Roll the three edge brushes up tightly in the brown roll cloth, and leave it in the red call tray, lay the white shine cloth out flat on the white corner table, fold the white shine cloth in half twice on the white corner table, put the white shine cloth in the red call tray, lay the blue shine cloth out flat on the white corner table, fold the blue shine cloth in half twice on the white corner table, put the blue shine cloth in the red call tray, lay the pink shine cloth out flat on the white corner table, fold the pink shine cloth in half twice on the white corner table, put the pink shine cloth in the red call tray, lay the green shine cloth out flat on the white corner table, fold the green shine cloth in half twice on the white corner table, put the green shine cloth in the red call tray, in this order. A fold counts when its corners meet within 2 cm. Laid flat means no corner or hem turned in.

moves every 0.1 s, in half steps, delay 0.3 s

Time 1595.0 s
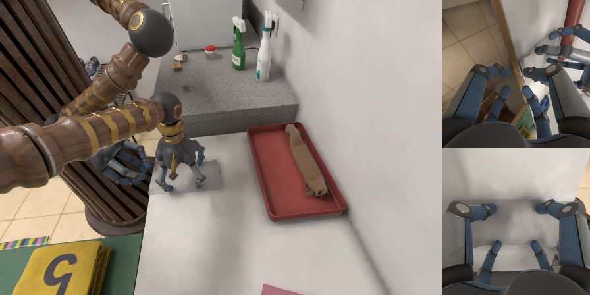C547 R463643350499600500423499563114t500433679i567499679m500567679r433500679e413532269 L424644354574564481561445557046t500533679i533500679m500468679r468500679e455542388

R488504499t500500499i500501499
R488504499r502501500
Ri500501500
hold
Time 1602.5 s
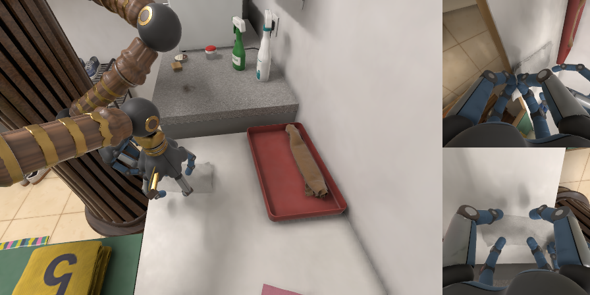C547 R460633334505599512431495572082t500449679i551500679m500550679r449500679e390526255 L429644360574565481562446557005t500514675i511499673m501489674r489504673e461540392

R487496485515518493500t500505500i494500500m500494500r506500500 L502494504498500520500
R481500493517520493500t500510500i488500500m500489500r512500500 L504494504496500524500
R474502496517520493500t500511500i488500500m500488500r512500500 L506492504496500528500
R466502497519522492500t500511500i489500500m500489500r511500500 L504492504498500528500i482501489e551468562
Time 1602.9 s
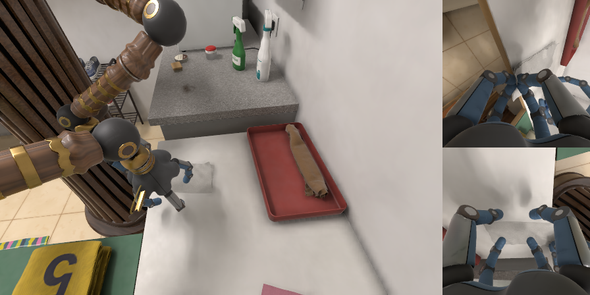C547 R458632327513597522442489580080t500450679i550500679m500550679r450500679e373530249 L429643360567572480567454558005t500514675i511499673m501489674r489504673e466537398

R462504497521522490500t500504499i493500498m500492498r508500498 L504494504498500528500e545474563
R456504496521524490500t500501501i498500500m500498500r502500500 L504494502496500528500
R452504496521524492500t500501500i497500499m500497499r503500499 L504494502496500526500t500488492m499519488
R452506498521524490500t500509497i488500495m500488495r512500495 L504492504498500522500
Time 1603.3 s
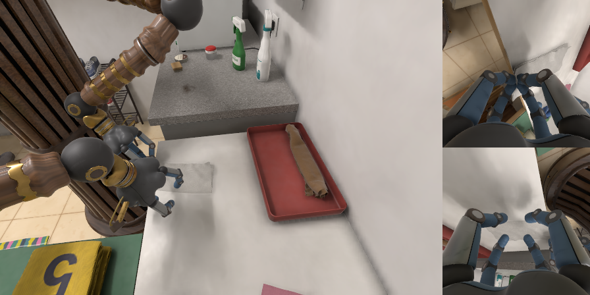C547 R452633326523591534455480587053t500463678i536500679m500536679r464500679e354538246 L430642360551584479575470559005t500514675i511499674m501489674r489504673e476531410

R452506498521522490500t500502500i499500500m500499500r501500500 L502494504497500518500
R450506498519522492500t500503499i496500499m500496499r504500499e393530523 L502496502497500512500r518496488
R454508498517520493500t500506498i492500497m500492497r508500497 L502498502499500508500
R458508497517518493500t500499501i504500502m500504502r496500502
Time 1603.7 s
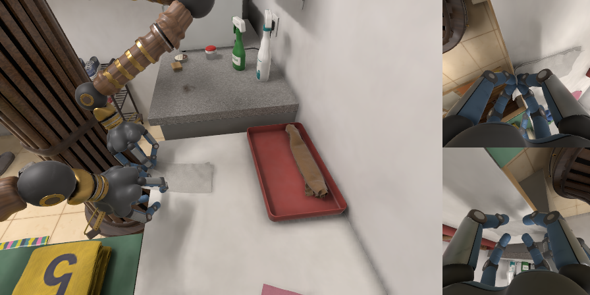C547 R442634325536583543469468589041t500468677i529500676m500529676r471500676e328548248 L430641360536591477579484560004t500513675i511500674m501490674r489504673e483529423

R462510499516518495500t500501502i501500503m500501503r499500503
R464512505514516495500t500500502i502500503m500502503r498500503
R463514511514514495500t500504501e438514529
R463516515514514495500t500502499i496500499m500496499r504500499e453494518
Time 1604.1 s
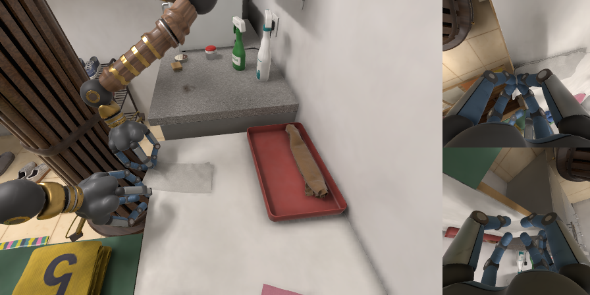C547 R433635325547575547481457588042t500468678i530500678m500530678r470500678e307553255 L430641360533592477579487560004t500513675i511500674m501490674r489504673e485528426

R469518519510512495500t500507497i490500496m500490496r511500496e474484506
R478518522508508497500t500502499i499500499m500499499r501500499e494482496
R484516523504504500500t500504499i495500498m500495498r505500498e507486491
R490514527502502500500t500497502i505500503m500505503r495500503e517494491
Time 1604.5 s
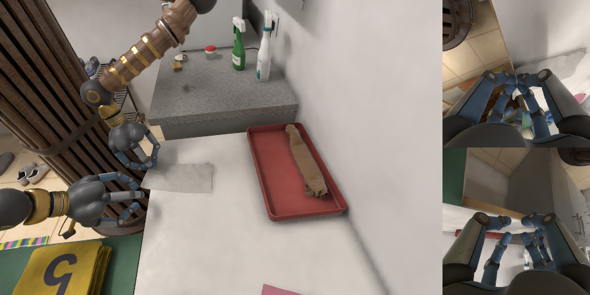C547 R426639327555568548488450586034t500473678i526500678m500526677r474500678e296554260 L430641360533592477579487560004t500513675i511500674m501490674r489504673e485528426

R494514531t500499500i499500500m500500501r501500500e514508495
R496512530t500497501i504500502m500504502r496500502e504524506
R496510526t500499501r497500501e501526510
R496506520e504514504
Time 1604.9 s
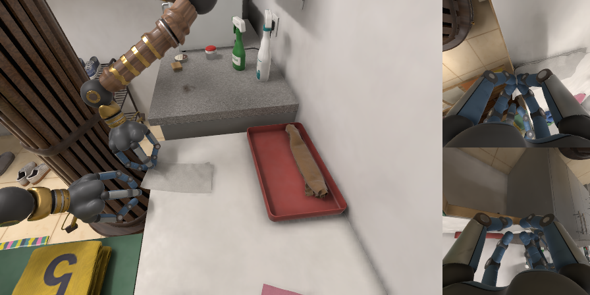C547 R423643333556567548490448585032t500473678i525500678m500525678r475500678e297554259 L430641360533592477579487560004t500513675i511500674m501490674r489504673e485528426

R497504514e510504497
Re508500495
hold
hold
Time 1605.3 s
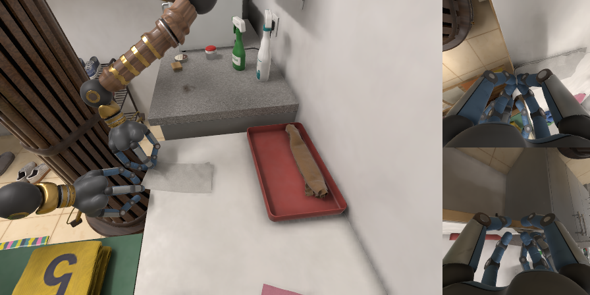C547 R423645337556567548490448585035t500472679i527500679m500527679r473500679e297558260 L430641360533592477579487560004t500513675i511500674m501490674r489504673e485528426

hold
R500498504502492496500
R502496504506484494500
R502494506507482493500e603406438
R504496504506486496500
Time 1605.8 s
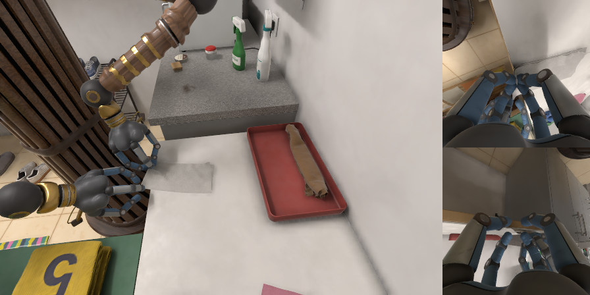C547 R423645337556566549489447584035t500472679i527500679m500527679r473500679e299555258 L430641360533592477579487560004t500513675i511500674m501490674r489504673e485528426

R508498495502494496500e591430465
R510498497t500501500i499500500m500499500r501500500e559462481
R509498507
R509498513e504518502
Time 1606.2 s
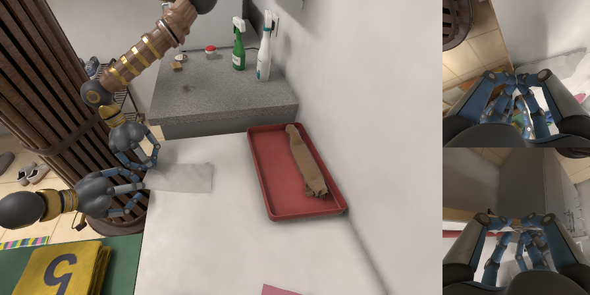C547 R424644337553562558477444580035t500472679i527500679m500527679r473500679e320537247 L431642360533592477579487560004t500513675i511500674m501490674r489504673e485528426

R511500515e490530505
R511500517500500500500e489538509
R511500515e487536509
R511500515e491534509
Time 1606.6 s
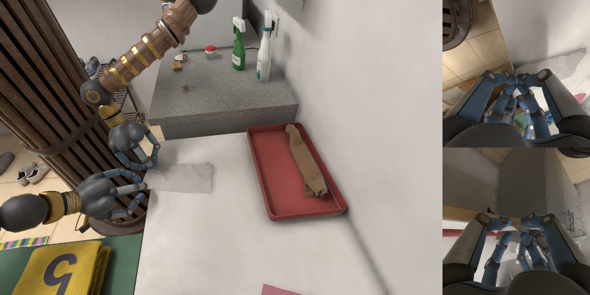C547 R426644338553562558477445580034t500473679i527500679m500527679r473500679e322539248 L430641360533592477579487560004t500513675i511500674m501490674r489504673e485528426

R509498513e497528508
R507498509
R503498508
hold
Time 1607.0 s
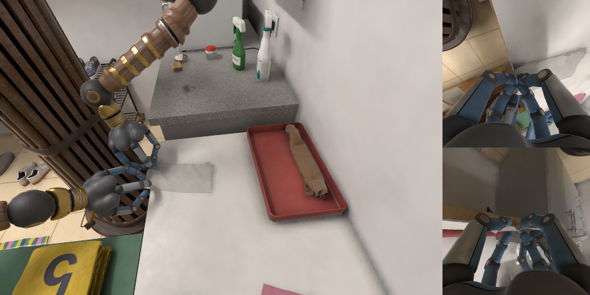C547 R429644340553562558476445580034t500473679i527500679m500527679r473500679e318547250 L430641360533592477579487560004t500513675i511500674m501490674r489504673e485528426

hold
hold
Rt500504500i497500500m500497500r504500500
Rt500505500i496500500m500496500r505500500
